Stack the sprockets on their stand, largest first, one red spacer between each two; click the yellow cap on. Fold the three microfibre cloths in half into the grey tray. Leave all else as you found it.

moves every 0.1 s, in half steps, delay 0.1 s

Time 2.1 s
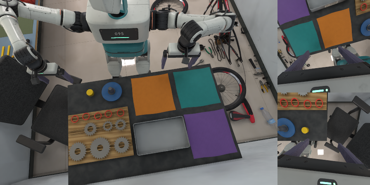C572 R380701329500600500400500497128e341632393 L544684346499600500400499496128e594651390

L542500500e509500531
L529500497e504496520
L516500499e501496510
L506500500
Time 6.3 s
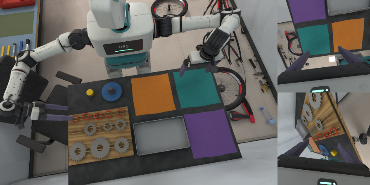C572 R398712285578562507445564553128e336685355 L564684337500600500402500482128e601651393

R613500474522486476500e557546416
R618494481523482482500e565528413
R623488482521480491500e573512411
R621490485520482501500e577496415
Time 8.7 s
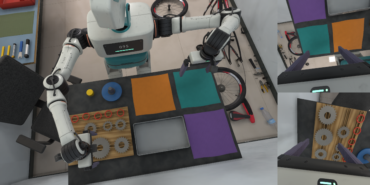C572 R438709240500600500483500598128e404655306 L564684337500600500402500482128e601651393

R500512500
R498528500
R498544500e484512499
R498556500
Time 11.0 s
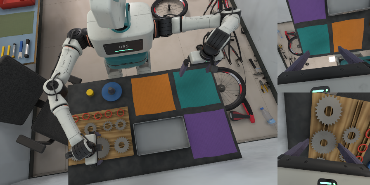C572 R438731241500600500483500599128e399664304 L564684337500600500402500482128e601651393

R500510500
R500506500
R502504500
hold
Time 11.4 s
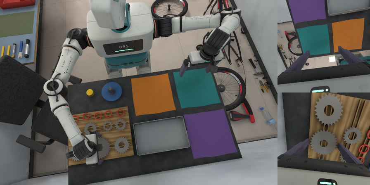C572 R438733241500600500483500599128e398665304 L564684337500600500402500482128e601651393

hold
R500500500498500500480
hold
hold
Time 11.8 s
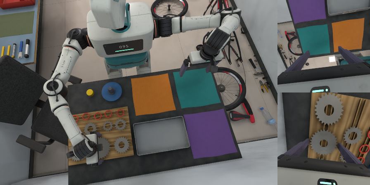C572 R438733241500600499483501599128e398665304 L564684337500600500402500482128e601651393

hold
hold
hold
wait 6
R500492500
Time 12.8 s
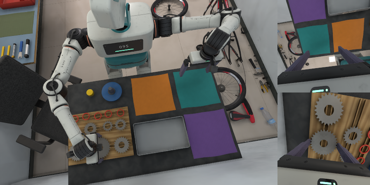C572 R438733241500600499483501599117e398665304 L564684337500600500402500482128e601651393

R500482500
R500470500
R500462502
R501452506
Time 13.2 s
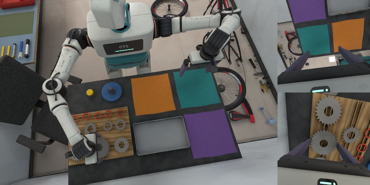C572 R438729241500600499483501599117e398663305 L564684337500600500402500482128e601651393

R502444514
R501440532
R502446552502498500500
R505464570
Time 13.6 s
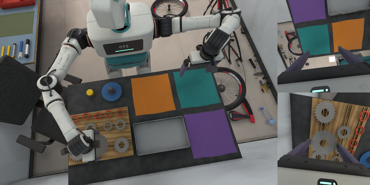C572 R439716247500600499483501598117e393656307 L564684337500600500402500482128e601651393

R507482582
R508492588
R508498590e455486519
R508500590
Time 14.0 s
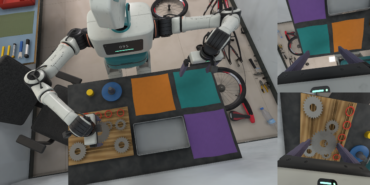C572 R441713266500600499482501598117e381653311 L564684337500600500402500482128e601651393

R509500592
R508500590
R508500590
R508500590
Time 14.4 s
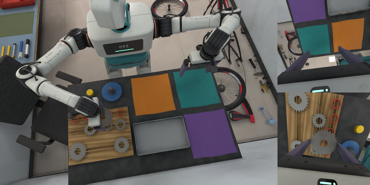C572 R443713286500600499482501598117e374652315 L564684337500600500402500482128e601651393

R508500590502500502500
R508500590e488484512
R508500590
R510500586
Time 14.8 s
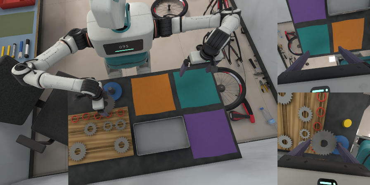C572 R445713305500600499482501598117e371649318 L564684337500600500402500482128e601651393

R509498580
R508500574
R506504564
R506510548
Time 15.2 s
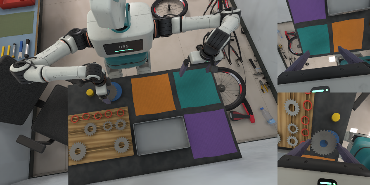C572 R447714321500600500483500598117e372647318 L564684337500600500402500482128e601651393

R505516534
R503518520
R500516510
R500510502
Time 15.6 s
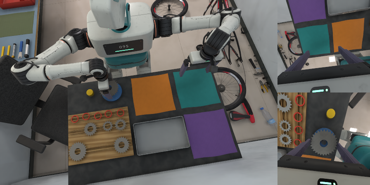C572 R447717326500600500482500598117e373648317 L564684337500600500402500482128e601651393

hold
hold
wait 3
R500502502
R500504502
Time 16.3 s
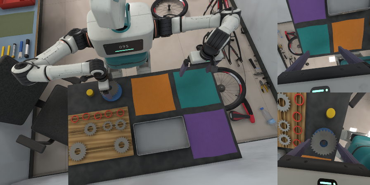C572 R447718326500600500482500598117e373648317 L564684337500600500402500482128e601651393

R502508502
R502510502
R502510500e502498500
R502510500e502498500
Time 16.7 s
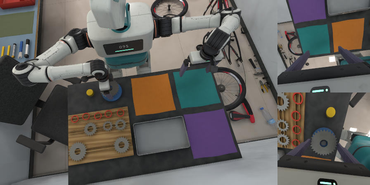C572 R448720326500600500482500598117e374648316 L564684337500600500402500482128e601651393

R502510500e502502498
R500512502e500504498
R500510500
R500510500
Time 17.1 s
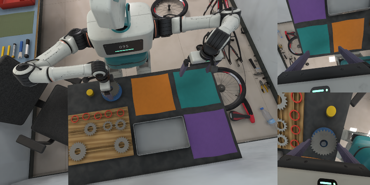C572 R448723326500600500482500598117e374649316 L564684337500600500402500482128e601651393

R500510500
R500510500
R500510500
R500510500
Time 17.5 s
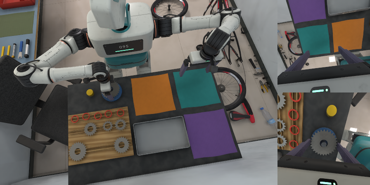C572 R448725326500600500482500598117e374650315 L564684337500600500402500482128e601651393

R500510500
R500510500
R500510500
R500510500
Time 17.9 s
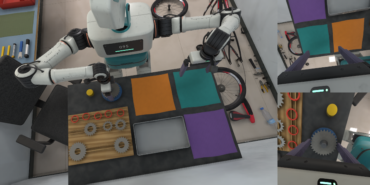C572 R448727326500600500482500598117e375651315 L564684337500600500402500482128e601651393

R500510500
R500510500
R500510500
R500512500
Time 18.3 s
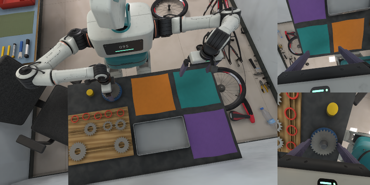C572 R448730326500600500482500598117e375652314 L564684337500600500402500482128e601651393

R500512500
R500510500
R500508500
R500506500
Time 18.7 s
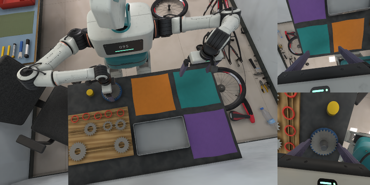C572 R448732326500600500482500598117e375654314 L564684337500600500402500482128e601651393

R500506500
hold
hold
hold
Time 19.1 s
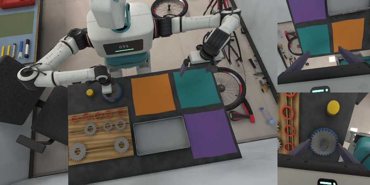C572 R448733326500600500482500598117e375654314 L564684337500600500402500482128e601651393

R500500500
hold
hold
hold
R500500500500500500511
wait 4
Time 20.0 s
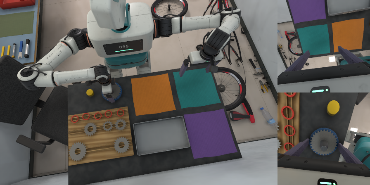C572 R448733326500600500482500598128e375654314 L564684337500600500402500482128e601651393

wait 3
R500494500
R500486502
R500474502
R500464500
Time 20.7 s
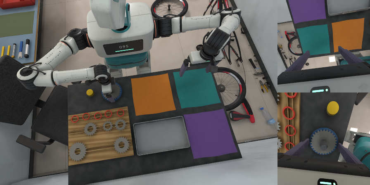C572 R448730327500600500482500598128e375653314 L564684337500600500402500482128e601651393

R500452500
R497444496
R481448485
R465458469
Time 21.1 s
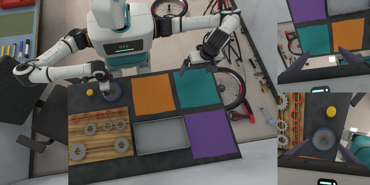C572 R446719325500600500482500598128e372649317 L564684337500600500402500482128e601651393

R448476456
R441494447500500500460e443518534
R436504443500500502460
R436506443500500502460
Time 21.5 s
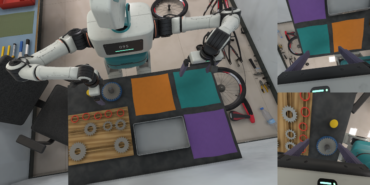C572 R434716314500600500482500598127e360653324 L564684337500600500402500482128e601651393

R438508445500500500460
R438510443498502500460
R436510443498502502469
R438510445500500502500
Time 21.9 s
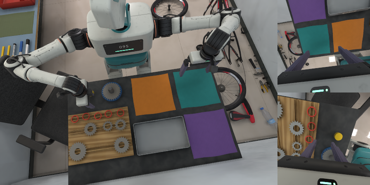C572 R420718302501600501483500599055e351659331 L564684337500600500402500482128e601651393

R438510445
R438512443e483508519
R438510445
R441510447
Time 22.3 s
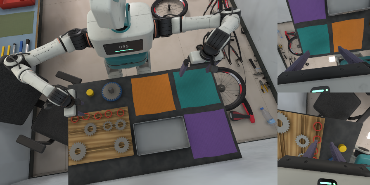C572 R406720290500600501483499598055e347662335 L564684337500600500402500482128e601651393

R448514452
R455516459
R469524473
R481530483
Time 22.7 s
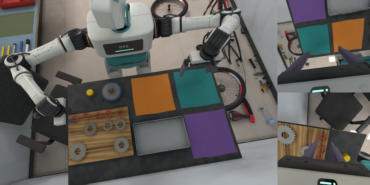C572 R397724282500600501483499598055e346664336 L564684337500600500402500482128e601651393

R492526491
R498518498
R500508500
hold
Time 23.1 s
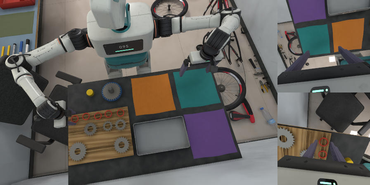C572 R395728281500600501483499598055e346665336 L564684337500600500402500482128e601651393

hold
R500500500
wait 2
R500504500
R500508502
R502510502
R502512502
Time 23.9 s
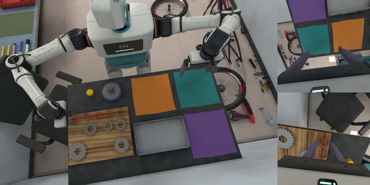C572 R396729281500600501483499598055e346666336 L564684337500600500402500482128e601651393

R502512500
R500512500
R500510500
hold
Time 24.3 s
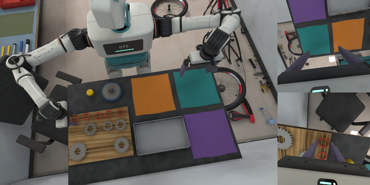C572 R396732281500600501483499598055e346667336 L564684337500600500402500482128e601651393

hold
hold
R500500500500500500478
hold
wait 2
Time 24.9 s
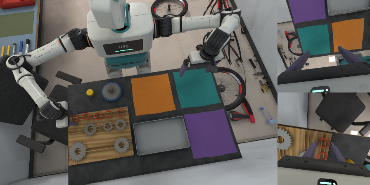C572 R396732281500600501483499599044e346667336 L564684337500600500402500482128e601651393

hold
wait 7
R500492500
R500482500
R503468504
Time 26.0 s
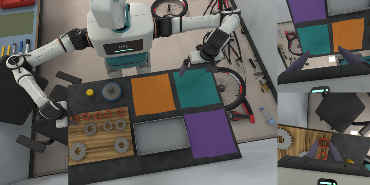C572 R396731281500600501483499599044e346666336 L564684337500600500402500482128e601651393

R509460509
R526460522
R543466538
R555474550500500500500e507480495
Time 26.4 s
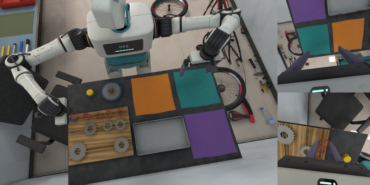C572 R401722286500600500483500599044e346664336 L564684337500600500402500482128e601651393

R562480555
R564482557
R564482557
R566480558
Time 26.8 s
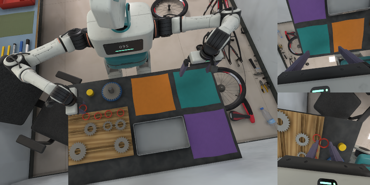C572 R413719296500600500483500599044e348661334 L564684337500600500402500482128e601651393

R566482558
R564484559e533470477
R564488559
R566492558
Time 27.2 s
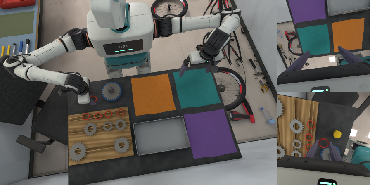C572 R429715310499600500483500599044e357654327 L564684337500600500402500482128e601651393

R566496556500500498500
R561498553
R557500550
R545506541
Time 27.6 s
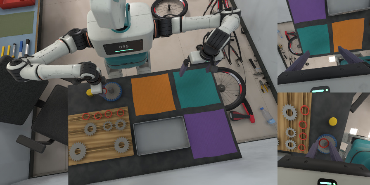C572 R441714321500600499483501599044e365650321 L564684337500600500402500482128e601651393

R533514529
R519518517
R507518507e510498496
R502512502
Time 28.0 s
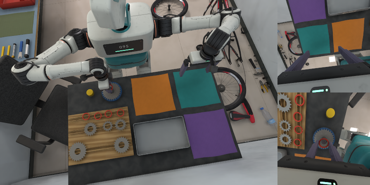C572 R448717326500600500483500599044e374647317 L564684337500600500402500482128e601651393

hold
hold
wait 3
R500504500
R500506500
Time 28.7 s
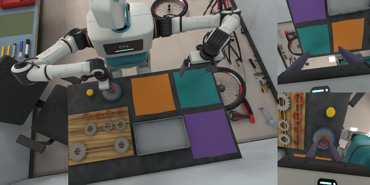C572 R448718326500600500483500599044e374647317 L564684337500600500402500482128e601651393

R500510500
R500512500
R500512500
R500510500
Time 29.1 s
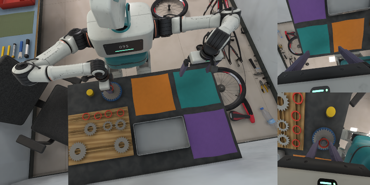C572 R448721326500600500483500599044e374648316 L564684337500600500402500482128e601651393

R500510500
R500512500
R500512500
R500512500
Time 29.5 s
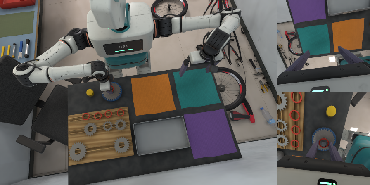C572 R448723326500600500483500599044e374650316 L564684337500600500402500482128e601651393

R500510500
R500510500
R500512500
R500512500
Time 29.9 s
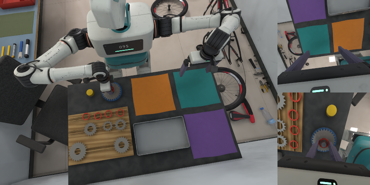C572 R448725326500600500483500599044e374651315 L564684337500600500402500482128e601651393

R500510500
R500510500
R500512500
R500512500
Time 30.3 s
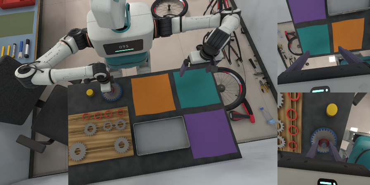C572 R448728326500600500483500599044e374652315 L564684337500600500402500482128e601651393

R500512500
R500510500
R500510500
R500510500
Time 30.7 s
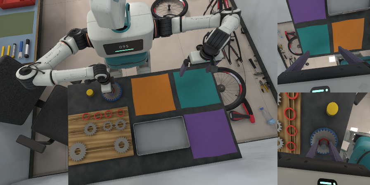C572 R448730326500600500483500599044e374653314 L564684337500600500402500482128e601651393

R500508500
hold
hold
R500500500500500500511
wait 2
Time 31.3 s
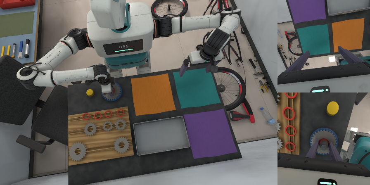C572 R448731326500600500483500599044e375654314 L564684337500600500402500482128e601651393

hold
hold
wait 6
R500494500
R500486500
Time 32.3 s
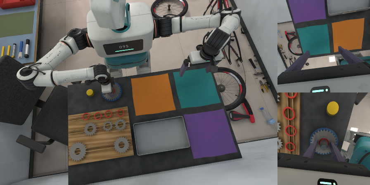C572 R448731326500600500483500599055e375654314 L564684337500600500402500482128e601651393

R500474500
R500466500
R500456500
R499452496e496474513
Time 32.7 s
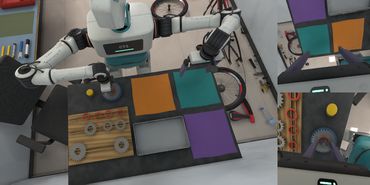C572 R448725326500600500483500599055e374651316 L564684337500600500402500482128e601651393

R491454479e486480516
R481462458e476494516
R472478438
R468494424
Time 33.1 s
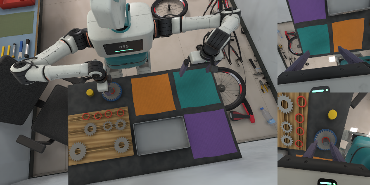C572 R445716320501600500483500599055e369649319 L564684337500600500402500482128e601651393

R465504419
R464504417500500500540
R462506417498500500540
R463508419498500502540
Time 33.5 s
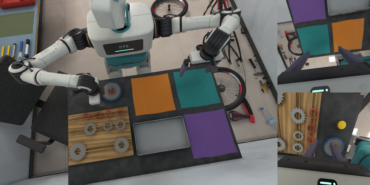C572 R437716302501600501483500599055e364654321 L564684337500600500402500482128e601651393

R465508419498500502540e496506501
R466506416498500500536
R464506417
R464508417
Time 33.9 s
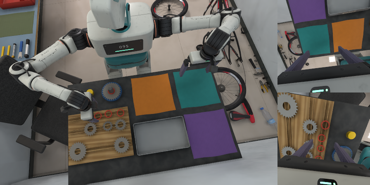C572 R429718284501600500483500598101e364656320 L564684337500600500402500482128e601651393

R465508419
R467506418
R466508416
R466508416
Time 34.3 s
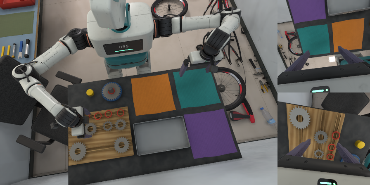C572 R421719267500600501483499598116e367658317 L564684337500600500402500482128e601651393

R464508417
R467506418
R470506424
R472506429
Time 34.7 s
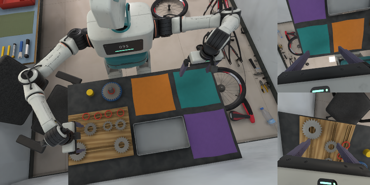C572 R413721249500600501483499598116e375660312 L564684337500600500402500482128e601651393

R476510439
R482514450
R488522465
R495526479
